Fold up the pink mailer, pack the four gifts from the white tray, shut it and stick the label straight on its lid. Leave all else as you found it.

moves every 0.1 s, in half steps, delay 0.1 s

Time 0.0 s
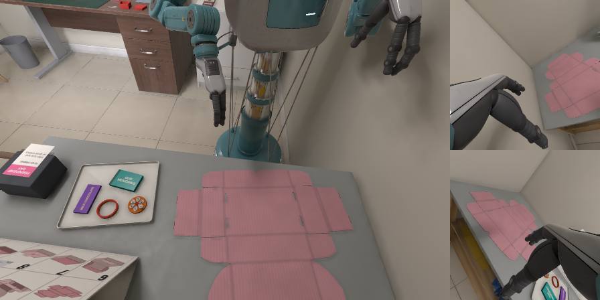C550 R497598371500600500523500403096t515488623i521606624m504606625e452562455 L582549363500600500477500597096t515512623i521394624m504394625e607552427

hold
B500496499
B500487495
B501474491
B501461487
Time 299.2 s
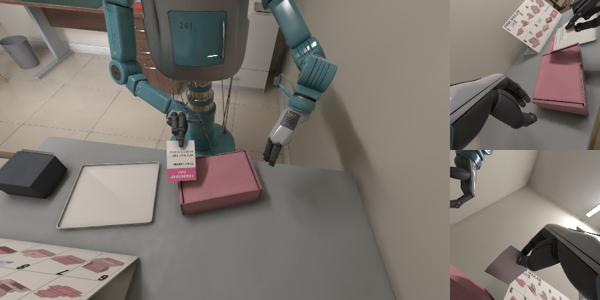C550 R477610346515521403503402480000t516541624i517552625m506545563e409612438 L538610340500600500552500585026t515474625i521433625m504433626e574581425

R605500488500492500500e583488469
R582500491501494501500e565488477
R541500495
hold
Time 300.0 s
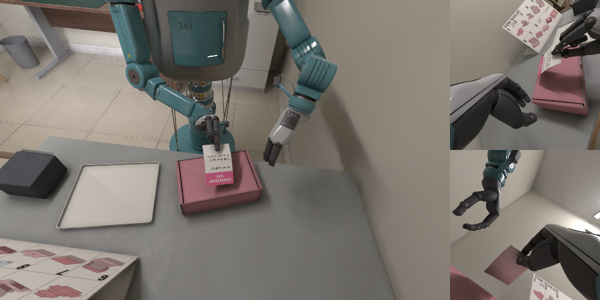C550 R499610344520521404504402480000t515541624i517552625m506545563e426610431 L538610340500600500552500585026t515474625i521433625m504433626e574581425

R498536490505496483500
R500534492507498490500
R501530496513500498500 L479504490500504500500
R499528499518498504500 L439514474500506500500
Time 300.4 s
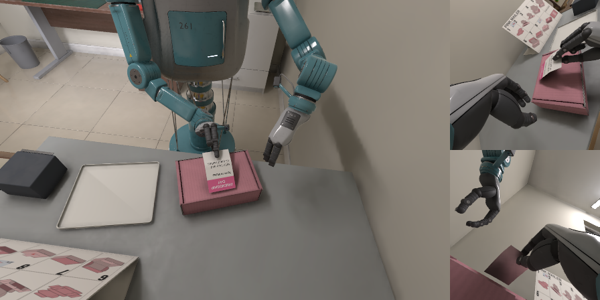C550 R499616342524523406496403476000t515541624i517552625m506545563e429609430 L538610340500600500552500585026t515474625i521433625m504433626e574581425

R497522503526498505500 L408520460500508500500
R497518506530498507500 L398522456501508499500
R499514507530498507500e489510528 L401526459500508500500
R499510507528496505500 L403532461499508499500
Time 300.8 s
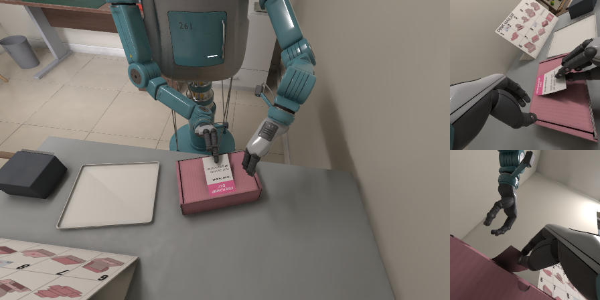C550 R498622343524539411500409460000t515541624i517552625m506545563e428611435 L522613332500600501556499583026t515474625i521433625m504433626e562579416

R499506504523496505500 L418542467
L438554478
Rt502507497 L463554489499500501500
L484542496
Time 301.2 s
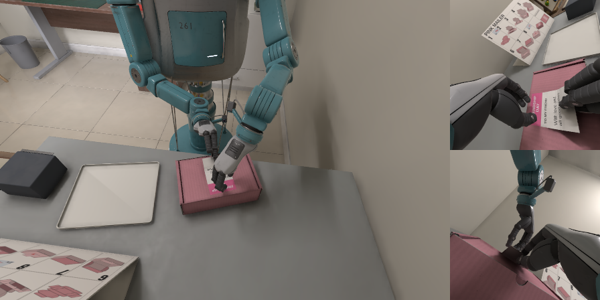C550 R498624344524553419504416446000t515541624i517552625m506545563e427612439 L505622326501600501559499580026t515474625i521433625m504433626e546576410

L497526500
hold
Lt501498499i500499500m500499500
L503516503
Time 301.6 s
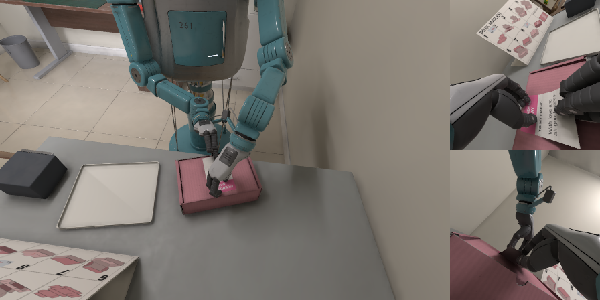C550 R498624344524553419504416446000t516541624i517552625m506545563e427612439 L502626325500600500560500580027t515475625i521434625m504434625e543577410

hold
Rt501504499i500497499 Lt501497500m500498501
Rt499500500i500499500 Lt501497500
Rt500499500i500501500 Li500498501m500497501
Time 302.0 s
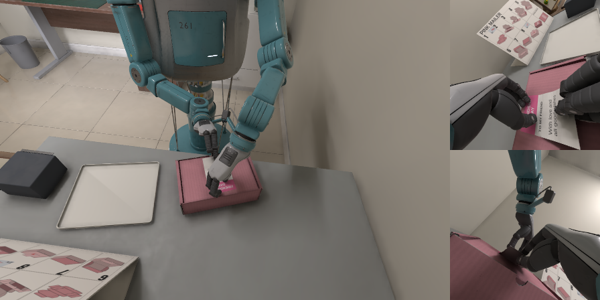C550 R498624344524553419504416446000t516541624i517552625m506545563e427612439 L502626325500600499560501580026t515475624i521434625m504434625e543577410

Rt500498500i500502500
Rt501498500i500503500 Li501498501
Rt501497500i500503500
Rt500490500i499509500m500499504 Li501497501
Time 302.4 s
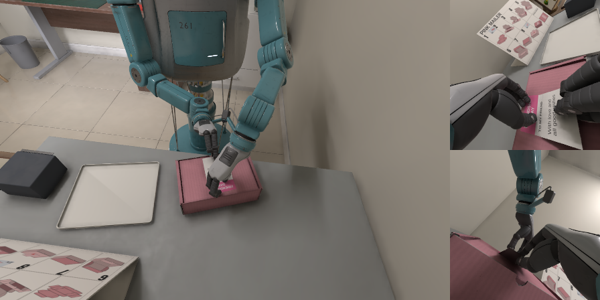C550 R498624344524553419504416446000t515539624i517554625m506545563e427612439 L502626325500600499560501580026t515474624i521434625m504433625e543577410

Rt500488500i498509500 Lm500498501
Rt500488500m500499508
Li500496501
Rt500494500m500501504
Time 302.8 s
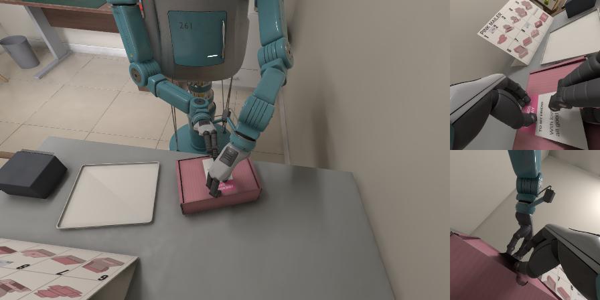C550 R498624344524553419504416446010t515528624i515563625m506543567e427612438 L503626325499600499560501580026t516474624i521434625m504433625e543577410

Rm500500502
Rt500496500m500500502 Lm500498502
Rm500500502 Li500495501
R499502507t500497501m500500502
R496502518t500498501
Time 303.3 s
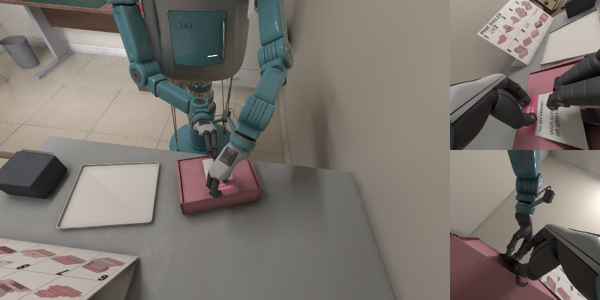C550 R498624344524553418504416447012t515526624i515564625m506543573e427612438 L502626325499600499560501580025t516473624i521434625m504433625e543577410

R495500528m500500501 Lt499499500
R495498537503500500500t500499500 L504516504503500497500t499500500m500495502
R493494544506500500500 Lm500496501
R489488551507500501500t500502500 Lt499501500m500496501
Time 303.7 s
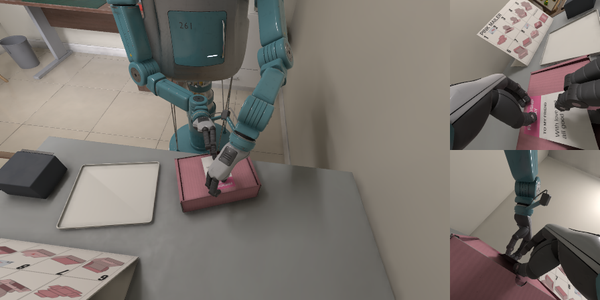C550 R497623348524553419504416446013t515525625i515564625m506543574e425613442 L502626325499600499560501580024t516472624i521433625m504434625e543577410

R486470557511500503500t500503500e475508546 Li499496501m500496501
R485446564518498504500t500503500e462504527 L504516501
R489448554518498504500e465502507 Lt499501500
R496476530511498503500e482500499
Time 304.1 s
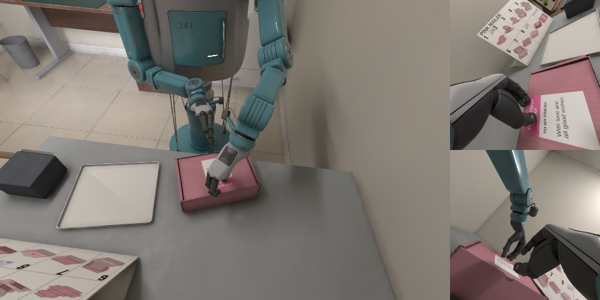C550 R494617361523560424505421439011t515528624i515564625m506543574e420615451 L502626325499600499560501580025t515473624i521433625m504433626e543577410

Lt500501500m499497501
hold
hold
R500500497
R493498496501498501500t500498500i500503500 L506514503i500495501
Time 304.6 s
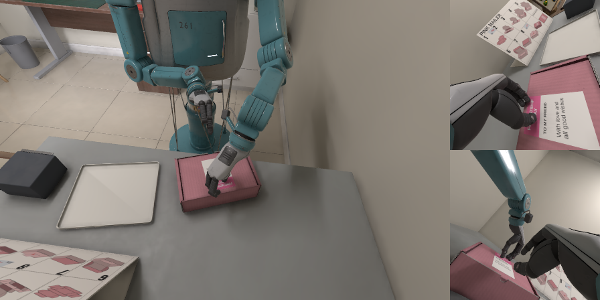C550 R494614365523564427507424435010t515528624i515564625m506543574e417615451 L502626325499600499560501580026t515474624i521433625m504432625e543577410

R457492486506494506500t500492500i500509500e449496475 L503498514503496497500
R419484477511490508500t500487500i500514500e402484452 L497484528
R399478474514486511500t500483500i500517500 L489484545501496499500i501499500
R397476477516484513500t500482500i500517500 L486494557i501503499m501502499
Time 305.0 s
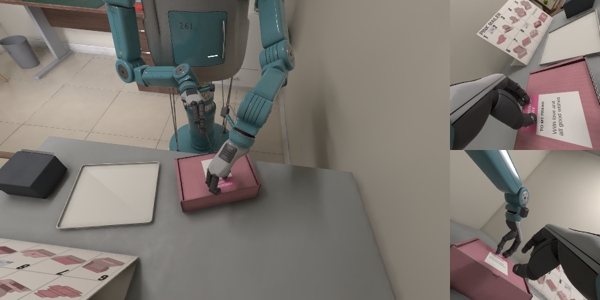C550 R485612362524568430512427433021t515522624i515572626m506543574e407614446 L502625328500600500559500581030t515474624i521429626m503430626e545580412

R399478477516484513500t500481500i500518500 L492518545i500504499m501503499
R405478477514486511500 L496534521
R428484482511490508500 L499526507
R457488489507492504500e439448471 L500516506
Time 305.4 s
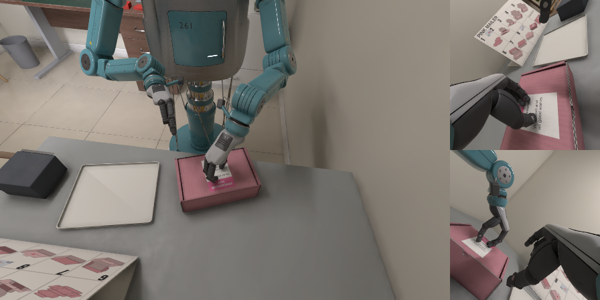C550 R464607358524577441526436428054t515500625i515594626m506543574e382603436 L500627336500600499558500582026t515474624i521433625m504433625e549586417

R472494492504494504500e437426450
R474492492504494504500e430394426
R469494492504496504500e434372421
R465496490507496504500e448368433 Li501500501
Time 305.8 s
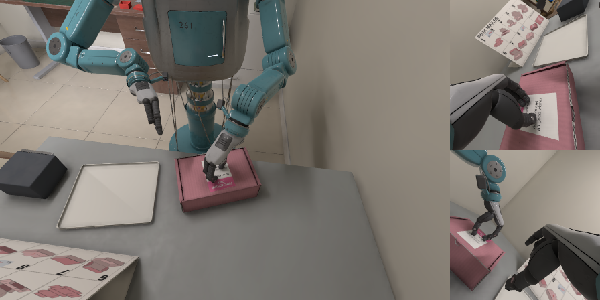C550 R457605356525580445532440427057t515497624i515596626m506543574e368586426 L500627336500600499558501582026t515474624i521433625m504433625e550586418

R467498490506498503500e467402459 L500504508m499499501
Re486454483 L499486518t501500501
R497500500 L493482533t501500500
L489488545
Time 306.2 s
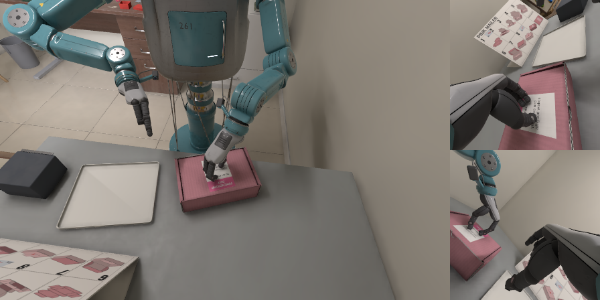C550 R451605355524582447534442426057t515497624i515596626m506543574e361567416 L499626338500600500558500582026t515474624i521432626m504432626e550587418

L489510540m501500500
L493528521i500500499
L499530507
hold
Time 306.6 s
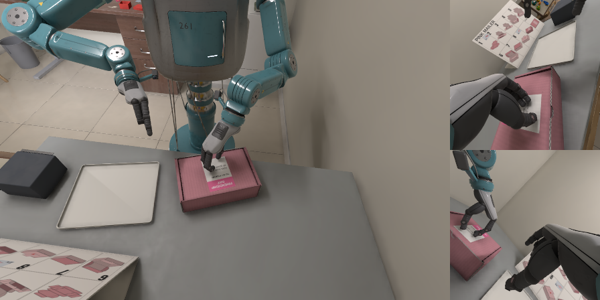C550 R451605355524582448534443426057t515497624i515596626m506543574e360567416 L497627345501600500558500582026t516474624i522433626m504432626e553591422

L503502503m500499500
L501482501t499500500
L501462501
L500448500
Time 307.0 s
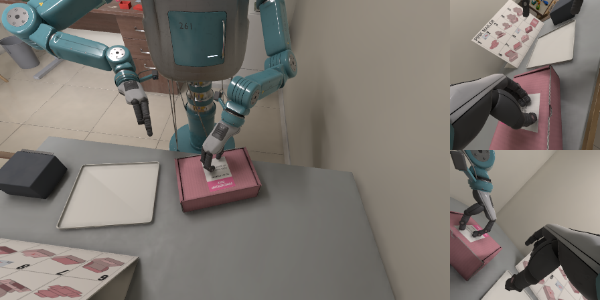C550 R451605355524582448534443426057t515497624i515596626m506543574e361567416 L498626345501600500558500582026t515473624i522433625m504432625e553591422

L500462500
L499482499
hold
L500500500
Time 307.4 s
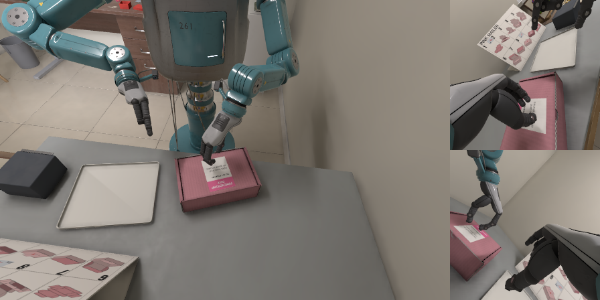C550 R451605355524582448534443426057t515497624i515596626m506543574e361567416 L497618345501600500558500582026t515473624i522433625m504432625e553588420

Lt500502500i500499500m500499500
L517482505500498500500t500507500i500493500m500493500e520494503
L543454517500492503500t500513500i500488500m500488500e541490507
L572444526500486503500t500516500i500484500m500484500
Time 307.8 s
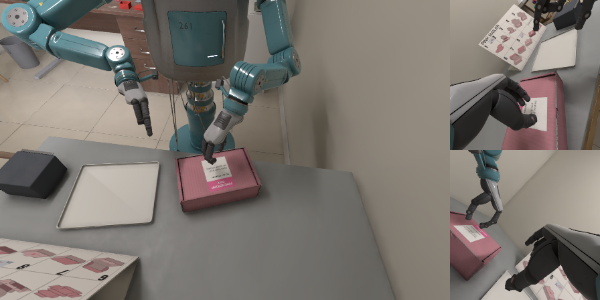C550 R451605355524582448534443426057t515497624i515596626m506543574e361567416 L500616346500600500557500582034t515477624i522429625m504428625e555588420

L592458532500484500500t500518500i500482500m500483500
L604472534500482500500t500518500i499483500m500482500
L606476534501480501500t501515500i499488500m500486500
L608476536503480500500i500492500
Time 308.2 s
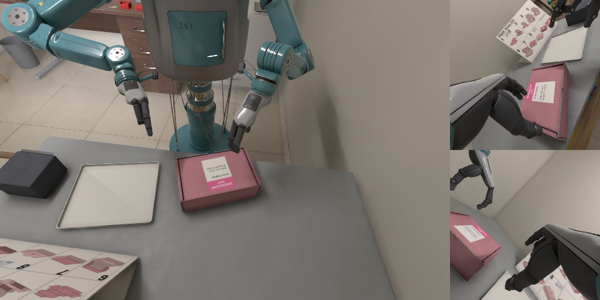C550 R451605355524582448534443426057t515497624i515596626m506543574e361567416 L519607353499600499546501589077t515499625i521407625m504407625e568587427

L606474534501480499500i500496500
L579480525501486499500t500501500
L538492512
hold
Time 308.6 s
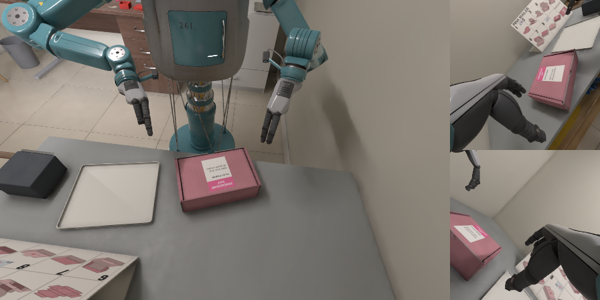C550 R451605355524582448534443426057t515497624i515596626m506543574e361567416 L538602359499600500535501594089t515505624i521401625m504402625e581586436

hold
L499500499500498500500
hold
L500500500500500500500
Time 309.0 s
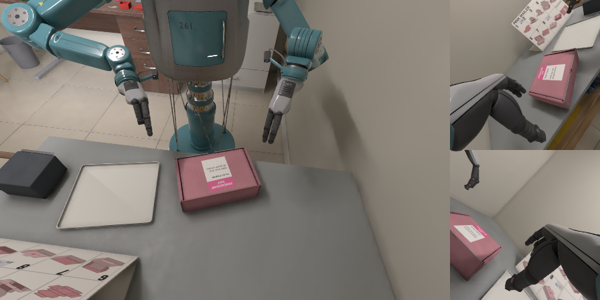C550 R451605355524582448534443426057t515497624i515596626m506543574e361567416 L538602359499600500535500594089t515505624i521401625m504402625e582586437

hold
L500500500
hold
hold
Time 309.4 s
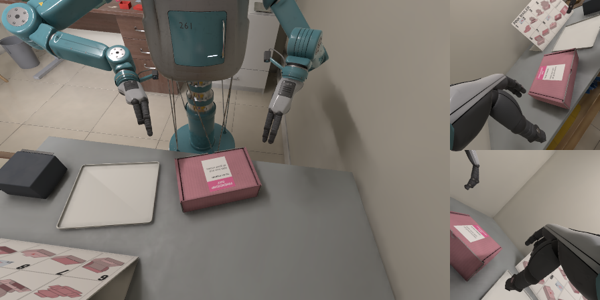C550 R451605355524582448534443426057t515497624i515596626m506543574e361567416 L538602360500600500535500594089t515505624i521401625m504402625e582586437

hold
hold
hold
hold
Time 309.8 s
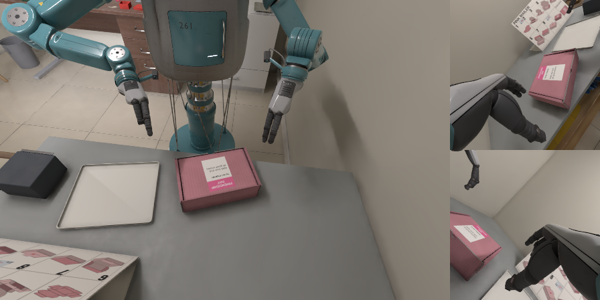C550 R451605355524582448534443426057t515497624i515596626m506543574e361567416 L538602360500600500535500594089t515505624i521401625m504402625e582586437

done
